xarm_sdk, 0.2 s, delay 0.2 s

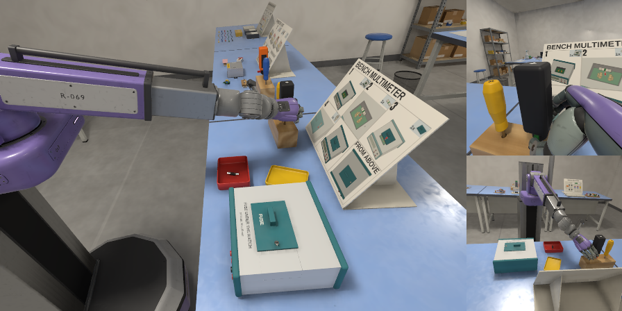R 808 111 118, 28 64 -71, 96 -21 19, 39, tips 16 20 122, 21 73 123, 4 74 122, -12 71 120, -27 73 108. Camera 485 -587 517, 13 78 -61, 97 -22 -7
arm.set_servo_cartesian([807.9, 110.7, 117.5, 165.2, -42.7, 87.5])
arm.set_gripper_position(357)
arm.move_thumb(16.2, 19.6, 121.7)
arm.move_index(21.1, 73.3, 122.9)
arm.move_middle(3.5, 74.1, 122.4)
arm.move_ring(-12.0, 71.4, 119.8)
arm.move_little(-27.4, 72.9, 107.5)

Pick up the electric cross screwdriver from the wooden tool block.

arm.set_servo_cartesian([809.2, 111.3, 120.9, 165.3, -42.6, 87.4])
arm.set_gripper_position(380)
arm.move_thumb(16.2, 18.6, 121.7)
arm.move_index(21.1, 74.3, 122.9)
arm.move_middle(3.5, 75.1, 122.4)
arm.move_ring(-12.0, 78.4, 119.8)
arm.move_little(-27.5, 81.1, 106.4)
